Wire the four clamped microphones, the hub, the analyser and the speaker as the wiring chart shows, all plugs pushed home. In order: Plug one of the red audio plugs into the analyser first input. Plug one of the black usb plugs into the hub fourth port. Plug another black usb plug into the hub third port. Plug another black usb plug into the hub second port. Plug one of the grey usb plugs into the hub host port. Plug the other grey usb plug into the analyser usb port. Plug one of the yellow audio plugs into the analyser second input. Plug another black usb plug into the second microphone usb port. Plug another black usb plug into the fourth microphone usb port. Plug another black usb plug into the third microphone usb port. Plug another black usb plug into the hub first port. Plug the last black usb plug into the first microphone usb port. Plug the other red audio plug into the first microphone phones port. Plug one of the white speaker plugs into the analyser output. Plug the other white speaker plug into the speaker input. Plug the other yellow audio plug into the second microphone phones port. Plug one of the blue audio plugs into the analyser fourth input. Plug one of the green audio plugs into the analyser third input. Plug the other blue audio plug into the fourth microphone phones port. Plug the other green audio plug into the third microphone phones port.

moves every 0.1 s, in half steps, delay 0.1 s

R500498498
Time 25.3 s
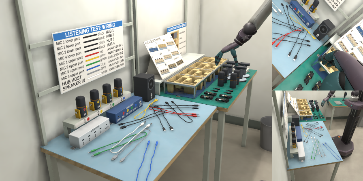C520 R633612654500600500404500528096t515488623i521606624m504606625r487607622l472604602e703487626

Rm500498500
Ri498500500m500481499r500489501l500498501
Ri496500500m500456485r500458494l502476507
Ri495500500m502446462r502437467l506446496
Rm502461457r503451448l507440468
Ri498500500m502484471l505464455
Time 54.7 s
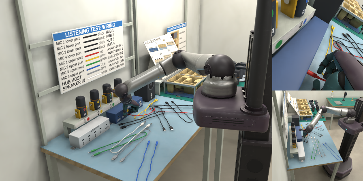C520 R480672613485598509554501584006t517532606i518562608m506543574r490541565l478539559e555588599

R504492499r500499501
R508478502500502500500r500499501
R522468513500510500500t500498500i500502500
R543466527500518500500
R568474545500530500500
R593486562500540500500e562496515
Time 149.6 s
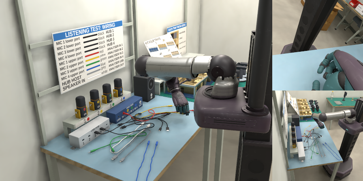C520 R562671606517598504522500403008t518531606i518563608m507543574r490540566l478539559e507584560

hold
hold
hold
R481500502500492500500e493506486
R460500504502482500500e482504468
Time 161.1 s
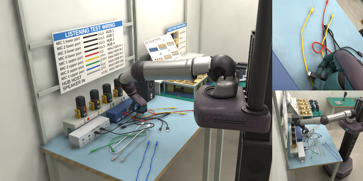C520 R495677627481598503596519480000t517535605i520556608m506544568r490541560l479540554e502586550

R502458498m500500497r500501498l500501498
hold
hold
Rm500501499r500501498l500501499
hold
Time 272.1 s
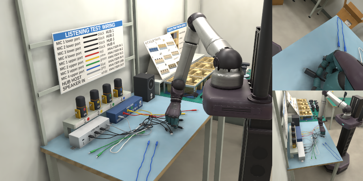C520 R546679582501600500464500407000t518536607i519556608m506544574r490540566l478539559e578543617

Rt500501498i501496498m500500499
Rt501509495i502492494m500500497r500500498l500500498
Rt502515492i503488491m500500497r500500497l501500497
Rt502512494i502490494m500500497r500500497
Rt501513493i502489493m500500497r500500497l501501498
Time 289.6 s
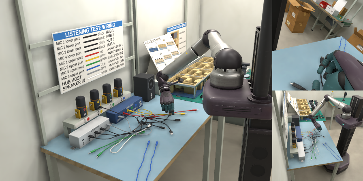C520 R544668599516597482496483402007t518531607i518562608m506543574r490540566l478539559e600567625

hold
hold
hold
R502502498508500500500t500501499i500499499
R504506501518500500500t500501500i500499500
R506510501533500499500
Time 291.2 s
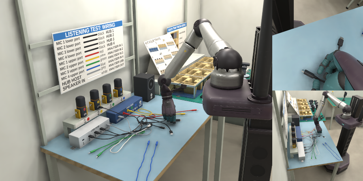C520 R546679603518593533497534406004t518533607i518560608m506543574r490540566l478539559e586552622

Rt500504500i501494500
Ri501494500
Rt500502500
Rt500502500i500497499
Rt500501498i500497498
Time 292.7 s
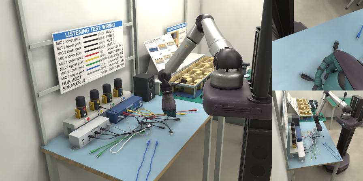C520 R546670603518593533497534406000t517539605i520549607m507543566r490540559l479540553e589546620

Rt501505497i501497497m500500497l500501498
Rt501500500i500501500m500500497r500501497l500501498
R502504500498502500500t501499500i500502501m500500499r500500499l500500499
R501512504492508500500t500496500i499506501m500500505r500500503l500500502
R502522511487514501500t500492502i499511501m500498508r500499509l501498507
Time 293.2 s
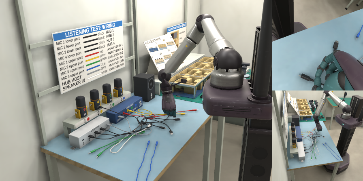C520 R546671603519593532496533406000t517538606i520551607m507543563r490541556l478541551e589546620

R501534515481518502500t500493501i498511501m500500509r500500506l500498506
R501540513483518503500m500500506r500500504l500499503
R502542509487514501500m500502504r500500502l500500502
R502534502
R502524500r499500502l500500502
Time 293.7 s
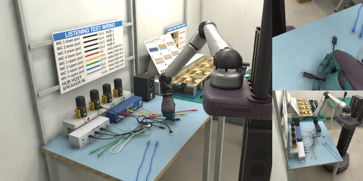C520 R546678605521596520486523404007t517531606i518563609m507543574r491540564l479539558e593555623

Rt500501500i500499499
hold
Rr500500501
Rt500504500i500495500
Rt500504500
Ri500495500
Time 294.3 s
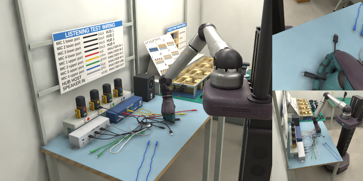C520 R546680605521596519485523404005t517533606i518562608m507544574r490540566l478539559e593558624

Rt500502500i501495500
Ri501495500
Rt500497500i501495500
Rt500500499i500498499
Rt501508496i501493496m500500498r500500498l501500499
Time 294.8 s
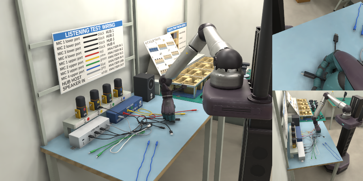C520 R546680605521596520485523404000t517535606i519553608m507544574r490540566l478539559e593558624

Rt502514492i502489492m500500497r500500497l501500497
Rt502515492i503487492m500500497r500500497
Rt502515492m500500497r500500497l501500498
Ri503487491m500500497r500500497l501501498
R500496498t502515491i503486490m500500497l500500498
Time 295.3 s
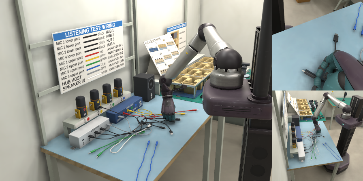C520 R546680605521596520485523404000t518538606i519552608m507544570r490540562l479540556e593558624

R500494498m500500497r500500497l500500498
R500486498
R502478498m500500497r500501497l500501498
R502466498
R500452498m500500497r500501498l500501498
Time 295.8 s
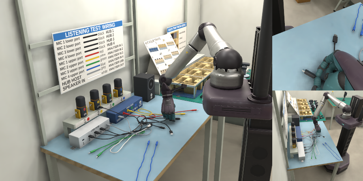C520 R546678605521596520485523404000t518538606i519552608m507544566r490540559l479540553e594557624

R500452498
R500466498
Rm500501499r500501499l500501499
hold
hold
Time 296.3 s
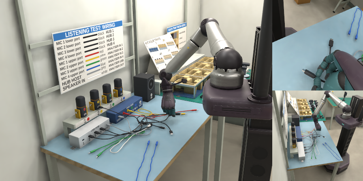C520 R546671605521596520485523404000t518538606i519552608m507544563r490541556l478541551e596551622

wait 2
R492490509496490501500
R481478523491480502500
R468462538485468501500
R457452550482456500500
R447444559480446500500
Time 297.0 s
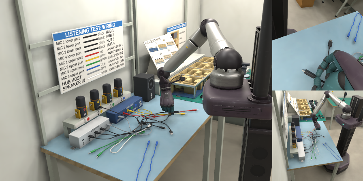C520 R544668608518597518493519402000t518538606i519552608m507545562r490542556l478542551e595552622

R440440563476440497500
R441446557477434493500
R443454549478432489500
R447464540480432486500
R448470532481432484500
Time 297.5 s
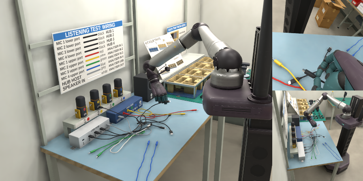C520 R531657621516598508539502408000t518538606i519552608m507545562r490542556l478542551e578559622

R452476527483432482500
R455480521486432481500
R456484517490432480500
R456488515492432478500e390516451
R456490513495430476500e386500438
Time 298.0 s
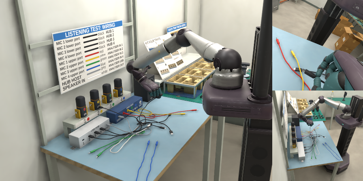C520 R522653626524597507576485436000t518538606i519552608m507545562r490542556l478542551e557564616

R459492512497430475500e387488426
R459492510499432475500e394486421
R460492508501432476500e406484419
R460492508503432476500e421490427
R462494506505432476500e436494436
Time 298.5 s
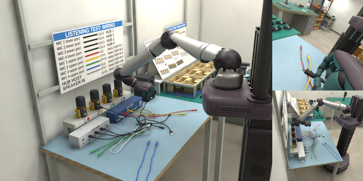C520 R514652629534592519593470478000t518538606i519552608m507545562r490542556l478542551e537562601

R462496506509434477500
R462496506510434480500
R464496505512434480500
R464496505514434482500
R464496505516434483500
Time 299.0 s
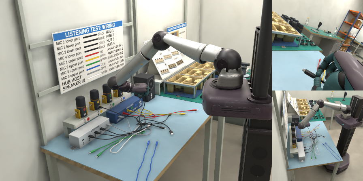C520 R507651631535586538589457515000t518538606i519552608m507545562r490542556l478542551e529561593

R466496505518434483500
R468496506517436485500
R470496506517440487500
R474496505516448491500
R479498504513456495500
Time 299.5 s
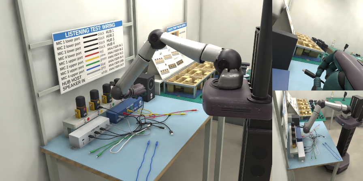C520 R499650633522576561569444546000t518538606i519552608m507545562r490542556l478542551e524558585

R485498503511466496500
R489498502509474498500
hold
hold
R500498500502496500500
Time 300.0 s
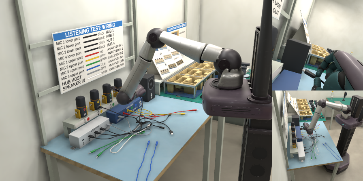C520 R495649634509571570555438556000t518538606i519552608m507545562r490542556l478542551e523556582

hold
hold
R502498500500500500500
hold
hold
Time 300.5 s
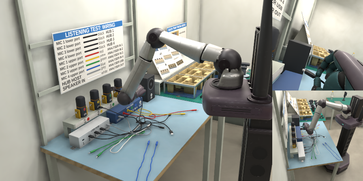C520 R495649634508570571554438556000t518538606i519552608m507545562r490542556l478542551e522556581

R495496505495500493500
R487496512491498484500
R473496521485498474500
R462500527480498469500
R452508533481498472500
R450518535486498479500
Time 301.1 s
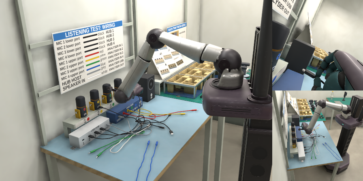C520 R491649637516574566546436561000t518538606i519552608m507545562r490542556l478542551e522557582

R455522531492498488500
R467520524
R479512514
hold
R498502502500498500500
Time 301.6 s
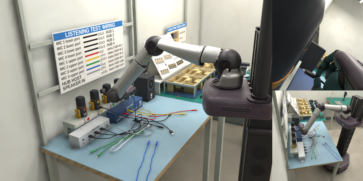C520 R483653642523576561540436565000t518538606i519552608m507545562r490542556l478542551e520566582

hold
hold
R502498500
hold
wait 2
R502500502
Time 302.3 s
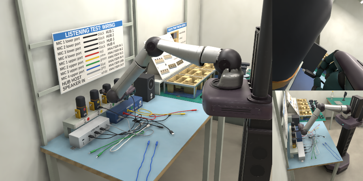C520 R482653643522576561539436566000t518538606i519552608m507545562r490542556l478542551e520566582

hold
hold
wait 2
R498498500500502500500
R496496499
R492496500498502502500
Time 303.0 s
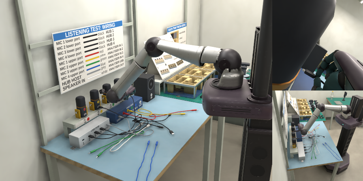C520 R482653643523576561539436566000t518538606i519552608m507545562r490542556l478542551e520566582

R491498502
R493498505
R495500505500500500500
R495498505
R495500505
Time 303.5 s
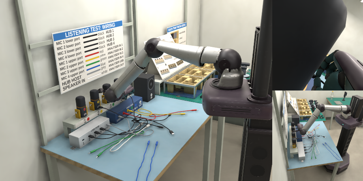C520 R480653644523577560540436566000t518538606i519552608m507545562r490542556l478542551e520568581

hold
R495498503
hold
R497498504
R502498500
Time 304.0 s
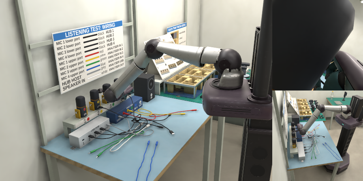C520 R479653644523577560540436566000t518538606i519552608m507545562r490542556l478542551e520569581

hold
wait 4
Rt502517490i503485489r499501500
R498498502i503484489
R495498505502502502500t502517489
R491498506t502518489
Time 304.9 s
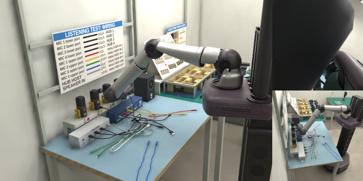C520 R479653644523577560540436566000t518538606i519552608m507545562r490543556l478542550e520569581

R488496510i504483488
R485496511
R485496511
R485496511
hold
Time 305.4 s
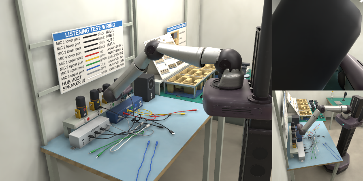C520 R479653645523576560541436565000t516538606i519553608m507545562r490543556l478542550e519571581

hold
hold
R493498507
R495498503
R496498499
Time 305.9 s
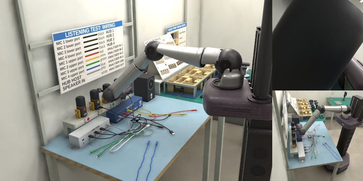C520 R478653645523576560541436565000t516538606i519553609m507545562r490543556l478542550e519571581

hold
R491498502
R489498504
R486498507
hold
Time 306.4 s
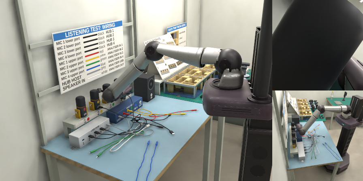C520 R478653645523576560541436565000t516539606i519553609m507545562r490543556l478542550e519572581

hold
R486496507500498500500
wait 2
R495498503
R502498500
Rt503512492i503488491m500500502r500500502l501499502
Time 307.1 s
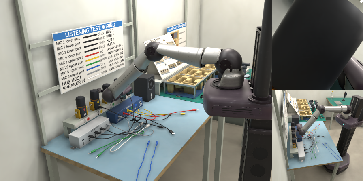C520 R478653645523576561541436565000t516539606i519553609m507545562r490543556l478542550e519571581

R502498500t502502497i501500496m499498506r500499504l501499503
Rt501494501i499508499m499499507r500498508l501497506
Rt501493502i499509500l501498506
Rt501493501i499508501m500500503r500499505
Rt500497500i499505501m500500502l500500502
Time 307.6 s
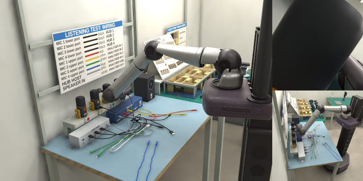C520 R477653645522576561541436565004t517533607i518561607m506544570r490541564l479539557e519570581

Rt500500499i500501500m500500502l500500502
R504496499i500499500m500500502
R504482499m500500502
R507464497498502502500t500498500i500501500m500500502
R522448490495512505500i500501500m500500502
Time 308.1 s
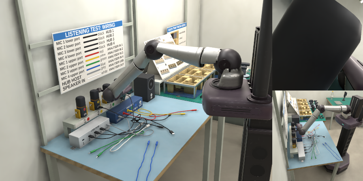C520 R478652645523576561541436565006t517532606i518563608m506544573r490540566l479539560e519570581

R543444480490524508500
R568464467485540515500
R587490457479550520500
R602512452479558524500
R609526449478562526500
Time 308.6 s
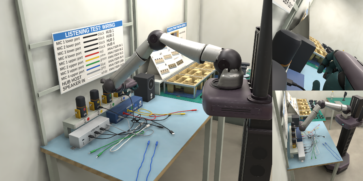C520 R489645639527583548560446560008t517530606i518564608m506543574r490540566l479539560e524559585

R611532445481564531500
R614536444483566531500
R614536444485566534500
R616536444487566534500
R616536442491564535500
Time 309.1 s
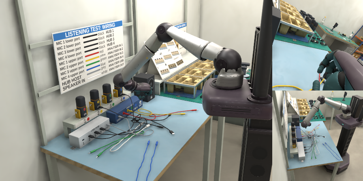C520 R511653628523594526590469532008t517530606i518564608m506543574r490540566l479539560e535552596

R616538442495564536500
R610540443497560534500
R601540447500556531500
R587546453501548527500
R569550461502540521500
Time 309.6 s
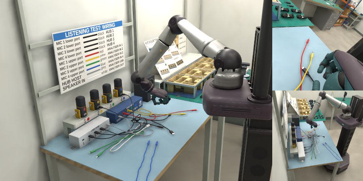C520 R534662616508598517599494490008t517530606i518564608m506543574r490540566l479539560e554543608

R548550473501528515500
R528546483
R514532493
hold
hold
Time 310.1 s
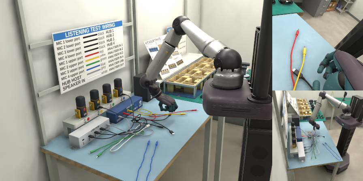C520 R539670613504599517597500478008t517530606i518564608m506543574r490540566l479539560e557546611

hold
hold
R502512509
R505524517
R507538526502502500500
R508544528
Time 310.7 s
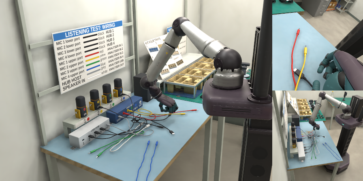C520 R540673615504599517597500477008t517530606i518564608m506543574r490540566l479539560e557549612

R508542522
R505536513
R503524505
R502516500
hold
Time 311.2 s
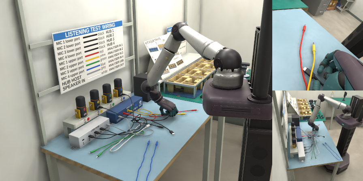C520 R541680618504598517597500477008t517530606i518564608m506543574r490540566l479539560e556555613

hold
hold
Rt500505500i500495500
hold
Ri500495500
